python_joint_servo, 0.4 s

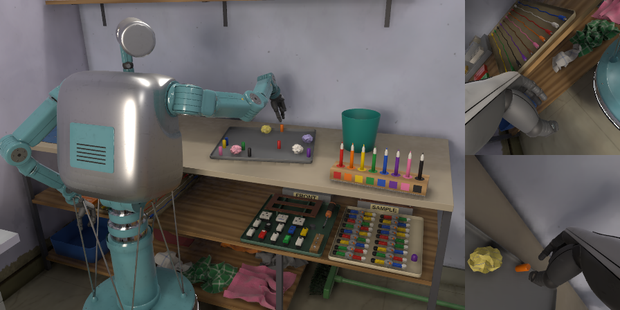R joints 82 24 -41 46 29 -66 6, 759 -359 833, 0 -26 -97, 100 0 0, 16, tips 15 25 124, 15 68 125, 6 44 74. L joints -44 24 -2 104 5 -23 20, 111 323 479, -26 0 -97, -97 0 26, 46, tips 15 -16 124, 21 -77 125, 4 -77 125. Torso joints 185. Base. Camera -1123 -945 1456, 84 38 -38, 40 -92 -4
right.servo_j([1.428, 0.417, -0.723, 0.800, 0.501, -1.150, 0.110])
right.gripper.move(0.016)
right.move_thumb(0.015, 0.025, 0.124)
right.move_index(0.015, 0.068, 0.125)
right.move_middle(0.006, 0.044, 0.074)
left.servo_j([-0.775, 0.427, -0.037, 1.817, 0.088, -0.393, 0.343])
left.gripper.move(0.046)
left.move_thumb(0.015, -0.016, 0.124)
left.move_index(0.021, -0.077, 0.125)
left.move_middle(0.004, -0.077, 0.125)
torso.move(0.185)
base.move(0.000, 0.000, 0.000)

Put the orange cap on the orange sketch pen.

right.servo_j([1.401, 0.415, -0.723, 0.795, 0.494, -1.121, 0.120])
right.move_index(0.015, 0.069, 0.125)
left.move_index(0.021, -0.078, 0.125)
